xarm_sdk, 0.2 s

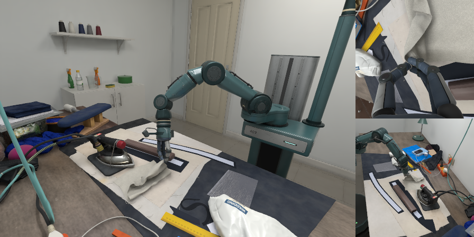R 543 -243 77, 30 35 -89, -21 -88 -42, 0, tips 0 -13 122, 10 -6 120, -10 -5 120. Camera 967 199 485, -70 -62 -36, -67 74 3
arm.set_servo_cartesian([543.4, -242.9, 77.4, -154.7, -11.4, -18.5])
arm.set_gripper_position(0)
arm.move_thumb(0.0, -12.6, 121.5)
arm.move_index(9.7, -6.1, 120.4)
arm.move_middle(-9.7, -5.3, 119.7)

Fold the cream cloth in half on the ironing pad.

arm.set_servo_cartesian([533.6, -270.7, 70.2, -149.0, -16.7, -15.4])
arm.move_thumb(0.0, 0.3, 115.5)
arm.move_index(9.7, -12.2, 117.1)
arm.move_middle(-9.7, -10.6, 117.1)
